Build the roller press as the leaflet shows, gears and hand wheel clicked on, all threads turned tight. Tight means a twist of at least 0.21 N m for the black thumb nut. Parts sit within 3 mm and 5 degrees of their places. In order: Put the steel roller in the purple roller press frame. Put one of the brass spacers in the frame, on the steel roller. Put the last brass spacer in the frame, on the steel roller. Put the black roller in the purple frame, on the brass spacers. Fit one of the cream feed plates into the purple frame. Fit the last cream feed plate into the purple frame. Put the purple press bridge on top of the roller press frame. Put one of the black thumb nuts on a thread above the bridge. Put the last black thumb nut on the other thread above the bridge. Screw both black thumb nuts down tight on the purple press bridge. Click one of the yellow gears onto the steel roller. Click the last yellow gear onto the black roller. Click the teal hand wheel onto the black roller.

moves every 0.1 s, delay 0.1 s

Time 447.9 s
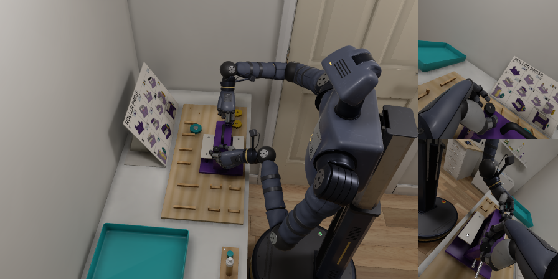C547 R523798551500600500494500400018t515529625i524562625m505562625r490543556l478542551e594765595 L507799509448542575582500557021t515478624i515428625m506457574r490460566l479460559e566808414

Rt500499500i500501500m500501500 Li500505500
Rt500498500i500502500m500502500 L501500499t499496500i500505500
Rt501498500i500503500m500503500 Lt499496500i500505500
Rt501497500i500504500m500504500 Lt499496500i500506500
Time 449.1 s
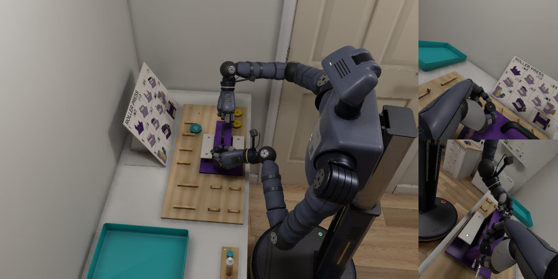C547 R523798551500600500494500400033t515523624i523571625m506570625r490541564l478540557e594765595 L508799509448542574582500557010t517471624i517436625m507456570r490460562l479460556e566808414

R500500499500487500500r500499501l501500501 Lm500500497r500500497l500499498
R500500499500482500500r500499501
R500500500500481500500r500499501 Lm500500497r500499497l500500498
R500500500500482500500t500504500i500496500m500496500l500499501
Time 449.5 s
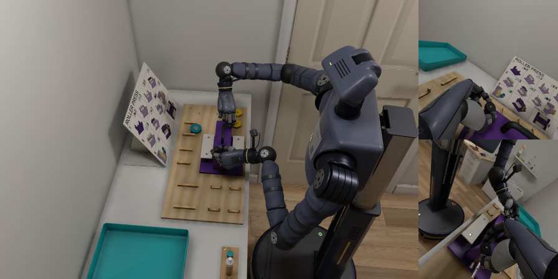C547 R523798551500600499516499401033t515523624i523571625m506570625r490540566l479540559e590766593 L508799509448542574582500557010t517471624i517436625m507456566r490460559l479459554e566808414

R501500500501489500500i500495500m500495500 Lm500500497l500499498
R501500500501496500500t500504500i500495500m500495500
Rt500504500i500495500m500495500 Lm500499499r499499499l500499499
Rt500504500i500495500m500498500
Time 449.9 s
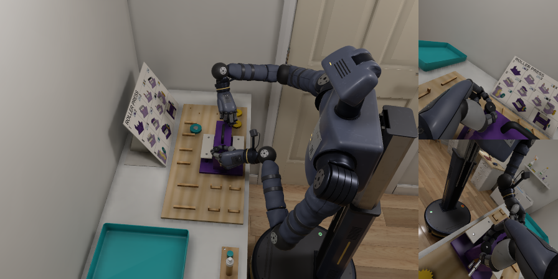C547 R523798551500600500529500404024t515527624i523566625m506566625r490540566l479539560e586766591 L508799509448542574582500557010t517471624i517436625m507456563r490459557l478458552e566808414

Rt500499500i500495500m500501500
Rt500505499i500497499m500497499 Lt501475491r500498499
Rt501516495i499493497m500492497r500500498l500501498
Rt502520494i498492497m500490496r500500497l501500497
Rr500500497l501501497
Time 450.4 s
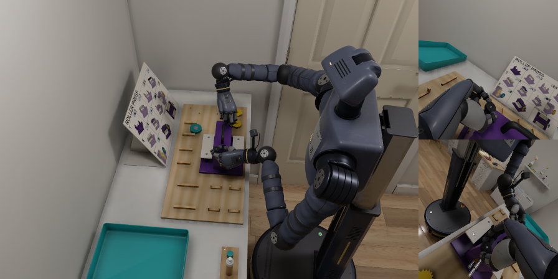C547 R523798551500600500529500404020t516529624i524563625m506564625r490540565l478539558e586766591 L508799509448542574582500557010t517471624i517436625m507455563r490457556l478458551e566808414

Ri499491497m500490496r500500497l501501497
Rr500500497
Rr500500497l500500498
hold
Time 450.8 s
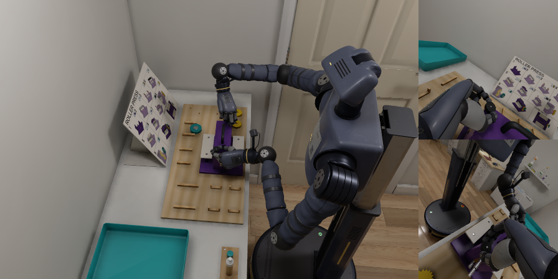C547 R523798551500600500529500404019t516530624i524563625m507564625r490540562l479540555e586766591 L508799509448542574582500557010t517471624i517436625m507455563r490457556l478458551e566808414

Rr500500497l500500498
hold
Rr500501498l500501498
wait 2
R500499500500510500500r499501499l500501499 L500499498500506500500
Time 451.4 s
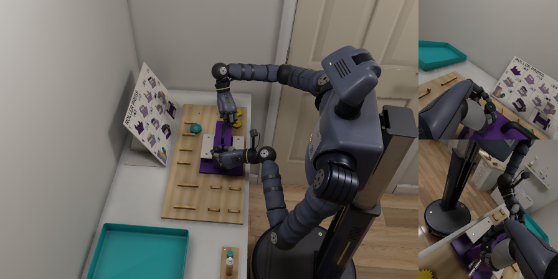C547 R523798551500600500529500404019t516530624i524562625m507564625r491541558l478541552e586766591 L508799509448542574582500557010t517471624i517436625m507455563r490457556l478458551e566808414

R500499500500519500500 L499499498500513500500
R500499499500523500500t501519494m499489496 L498499498500516501500
R500499499500522500500t503522492i498490497m499487495r500501499 L498499498500516501500e481491472
R499499500500513501500t506525491i498490497m498486495 L498499498500515500500
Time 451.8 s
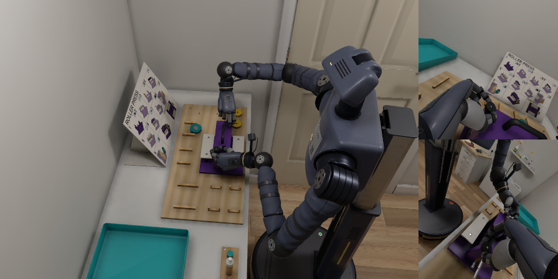C547 R523798551501600500507500400019t513530624i524561625m507565625r490541557l478542551e591766594 L508799509460542581590500544010t518471624i517436625m507455563r490457556l478458551e563806407

R498500500500505501500t508526491m498485494r500502499 L498499499500515500500
Rt510526491 L499499499500510500500
hold
hold
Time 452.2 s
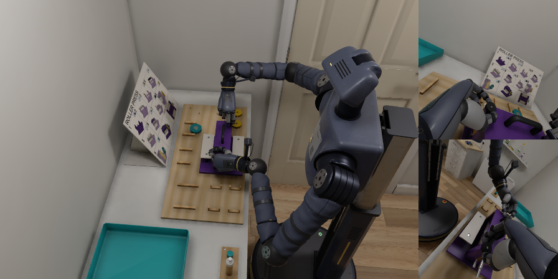C547 R523798551500600500495500400018t511530624i524560625m506565625r490543556l478542551e595766595 L508799509476542587596500526010t518471624i517436625m507455563r490457556l478458551e556802397

hold
R499500500500510500500t510526490i497490496 L500499500500507500500
R499500500500520500500 L498499500500513500500
R499500499500523500500 L498499500500515500500e479481479
R499499500500522500500t512525490m500485494 L498499500500516500500
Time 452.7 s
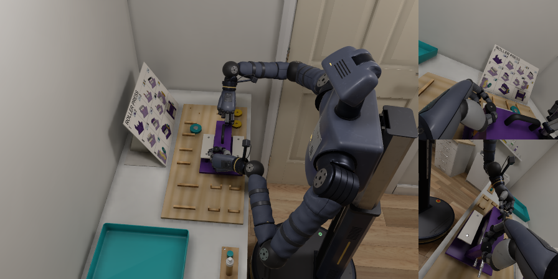C547 R523798551500600500481500402017t511531624i525560625m505565625r490543556l478542551e598765596 L507799509485542589599500517010t518471624i517437625m507455563r490457556l478458551e553799393

R498499500500514501500 L498499500500516500500
L498499499501515500500
R498500500500502500500t515526490 L499499499501509500500
hold
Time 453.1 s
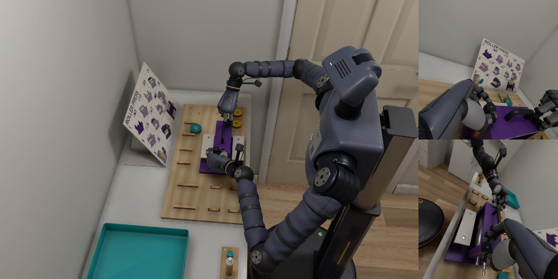C547 R523798551500600500462500407017t510531623i525560625m506565625r490543556l478542551e603764598 L507799509505542591600500495010t518471624i517437625m507455563r490457556l478458551e544791386

hold
R498500500500508500500 L500500500500508500500
R498500500500514500500t516526489i497490496m500484493 L499500501500514500500
R498500501501516501500 L499500501500516500500
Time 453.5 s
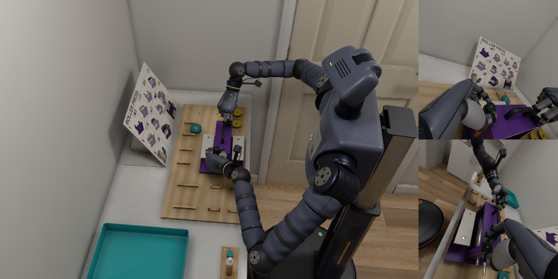C547 R523798551500600500461500408017t511530624i525560624m506565625r490543556l478542551e604763598 L507799509508542590600500491010t518471624i517436625m507455563r490457556l478458551e542788384

R498500501500517501500 L499500501500516500500
R498500501500517500500 L499500501500516500500
R498500501500516500500t516527489i496489496 L499500501499515500500
R498500501500510500500 L499500500499510500500
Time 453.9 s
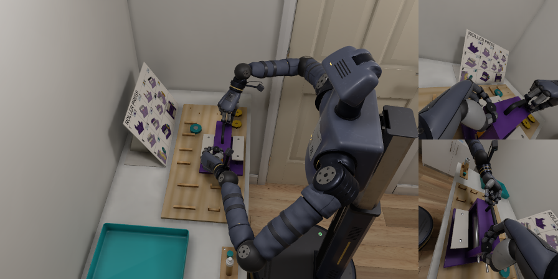C547 R523798551500600500439500421018t512530623i525560624m507565625r490543556l478542551e609761599 L507799509530542586594501466010t518471624i517436625m507455563r490457556l478458551e531775381

hold
R497500504501502501500t494520493i498491497m499485495 Lt500474490i503524491
Rt490507498i499492497
Rt490505499i499491497m499488495
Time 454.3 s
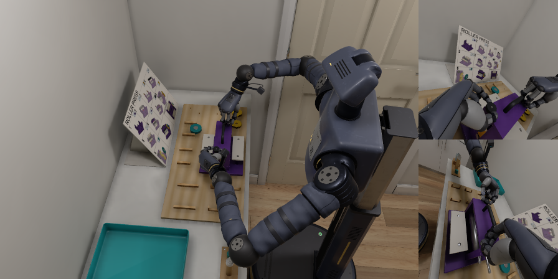C547 R523798550500600499433499426000t528550617i523557624m507561624r490543556l478542551e610761600 L507799509537542583591501459010t518471624i517437625m507455563r490457556l478458551e527768382

R500500507501501500500t493505499m499487495 L501500501500501500500
Rt492497502i499496499m500493497r500499502l500499501
Rt490482505i500507500m500503499r500499504l500499502
Rt489472507i501514501m500510500r500496507l501498507
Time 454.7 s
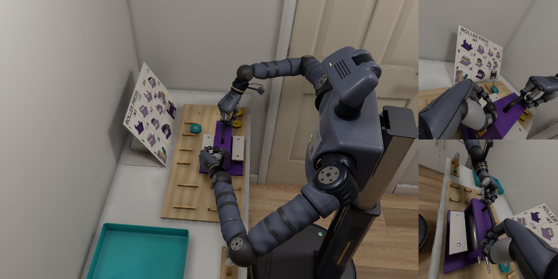C547 R523798550500600499432499427000t528550618i523557624m506561625r490543556l478542551e610761600 L507799509538542583591501458010t518471624i517436625m507455563r490457556l478458551e526768382

Rt487469507i500513501m500511500r500498507l501499505
Rt485464507r500499505
Rt483463505i500503500r500501503l500500502 L500500501t501476491i503526490
R499503504t485478500r500500502
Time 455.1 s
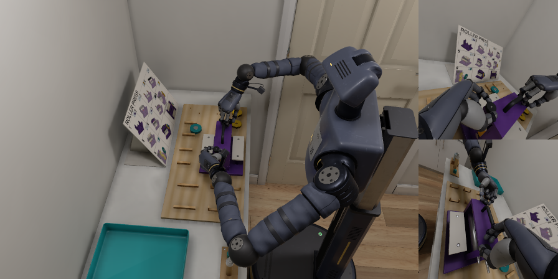C547 R523797550500600499432499427017t526539620i524570625m506571625r490540564l479540557e610760600 L507799509538542583591501458010t518470624i517435625m507455563r490457556l478458551e526768382

Rt498501500
R500499498t503510500m500499500l500499501 L498501498t501477491i494515493
L495502499499499500500t502478492i496505498
Rt503506500 Lt503479492i498506498
